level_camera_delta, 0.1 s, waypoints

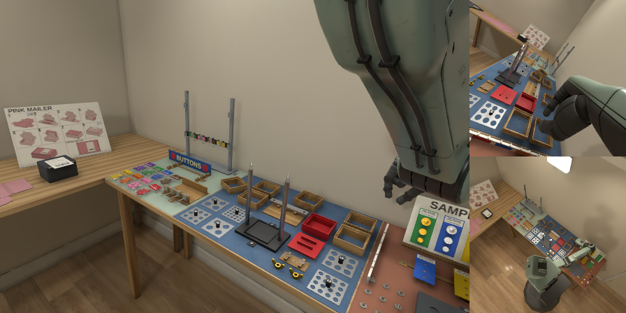R 470 349 644, -17 98 12, -67 -20 72, 2, tips 20 41 148, 22 71 150, 8 52 90, -13 48 80. Base. Camera 552, 2 36 93, 100 -4 0

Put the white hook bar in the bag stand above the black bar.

R500529500500500500499t500500500i500500500m500500500r500500499 B499500501
